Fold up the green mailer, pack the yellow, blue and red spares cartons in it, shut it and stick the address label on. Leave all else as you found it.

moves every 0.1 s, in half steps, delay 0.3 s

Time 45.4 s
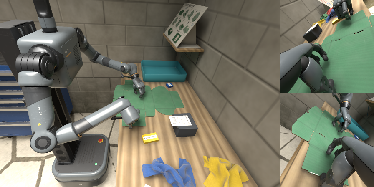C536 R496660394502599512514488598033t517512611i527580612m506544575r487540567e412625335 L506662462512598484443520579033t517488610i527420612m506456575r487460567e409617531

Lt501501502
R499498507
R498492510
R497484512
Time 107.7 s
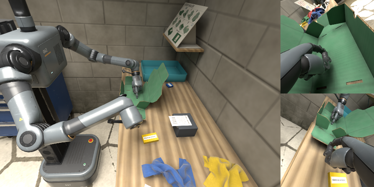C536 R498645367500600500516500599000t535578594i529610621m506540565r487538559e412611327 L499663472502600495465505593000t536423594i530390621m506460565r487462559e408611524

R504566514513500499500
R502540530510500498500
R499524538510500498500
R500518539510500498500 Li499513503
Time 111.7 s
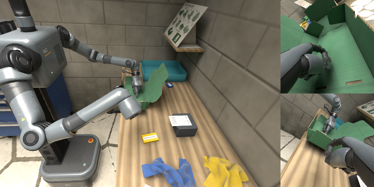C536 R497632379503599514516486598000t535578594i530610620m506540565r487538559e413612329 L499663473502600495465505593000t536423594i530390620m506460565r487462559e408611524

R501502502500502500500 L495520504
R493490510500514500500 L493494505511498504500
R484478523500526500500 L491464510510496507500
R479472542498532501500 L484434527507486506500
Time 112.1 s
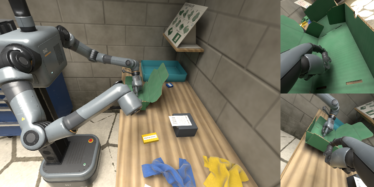C536 R497629379502599514516486598000t535578594i530610620m506540565r487538559e414611329 L499663473502600495465505593000t536423594i530390621m506460565r487462559e408611524

R479476562496530502500 L475418542502474505500i501495499
R487486580495524502500 L469424553499468507500i501492497
R497498591493516503500 L474432560495466509500i501492497
R501504596491512504500 L484448568495464509500i501494498
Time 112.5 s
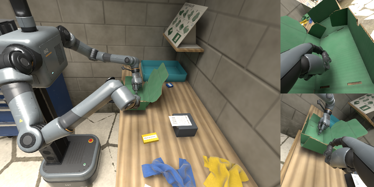C536 R495625384504599512532487594000t535578594i530610620m506540565r487538559e410613328 L498656475499600498459501591000t536423594i528401624m506460565r487462559e406609527

R501504596491512504500e539506548 L490466577495466509500
R500506594493512503500 L496480585492466508500
R499514592493510503500 L502488589492466508500
R499532586495508502500 L512496576494466507500
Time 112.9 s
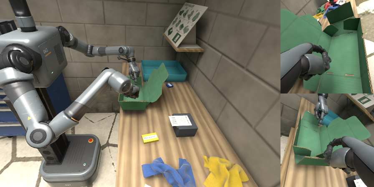C536 R493624403502600506545493589000t535578594i530610620m506540565r487538559e415614334 L492641489494600495437501577000t536423594i529392621m506460565r487462559e397605537

R499548577496506502500 L528502558493466505500
R497564563 L551508530495464504500
R498574551 L566514506499464503500
R498586534 L567534488500468500500
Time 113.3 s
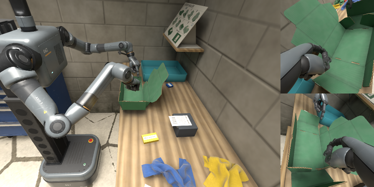C536 R493627423500600500552500585000t535578594i530610620m506540565r487538559e423616345 L492637507491599487419500558000t536423594i530390621m506460565r487462559e391602540

R497590519 L559556476504474498500
R499594507 L537578470507486497500
R501590502 L514584472509496496500
R497566499 L503558481
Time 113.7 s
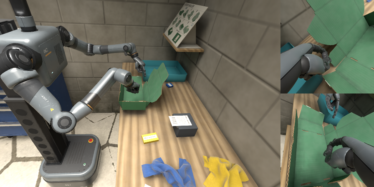C536 R493643435499600499553501585000t535578594i530610620m506540565r487538559e422619352 L505641510493598482406499535000t536423594i530390621m506460565r487462559e398604536

R499538498
R499526498
R498530496 L497502499
R499530498
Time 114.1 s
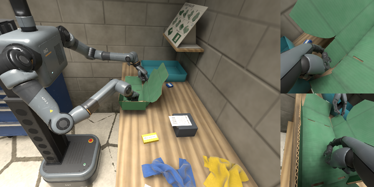C536 R492661436499600500553501585000t535578594i530610620m506540565r487538559e418623354 L510656505495599486404499529000t536423594i530390621m506460565r487462559e401609530

hold
hold
Ri500498502
R499524503i500497502 L503504503i500500499
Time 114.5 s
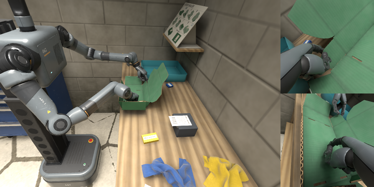C536 R492663435502600503553496585000t535578594i530612619m506540565r487538559e416623353 L509656504496599487404500530000t536423594i530390621m506460565r487462559e400610530

hold
R500524500i500498501 L504506505
Ri500498501 L506506504
Li500500501
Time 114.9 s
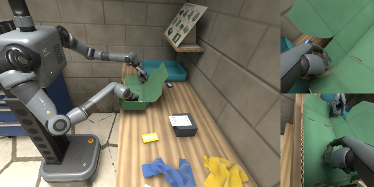C536 R492663436502600504553495584000t535578594i530611620m506540565r487538559e416624353 L509656504496599487404500530000t536423594i530390620m506460565r487462559e400610530

hold
hold
L485496505495500502500i500501500
L466488506490500502500
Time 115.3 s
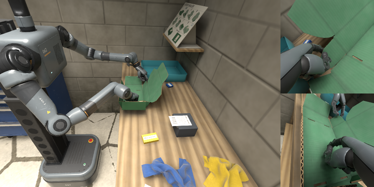C536 R493663436502600505553495585000t535578594i530611621m506540565r487538559e416624353 L509657504496599487404500530000t536423594i530389620m506460565r487462559e400610530

L458486508488500503500i500501500
L457490506489500505500
Ri500498500 L459498501493500503500
L458504494496502502500i500501501
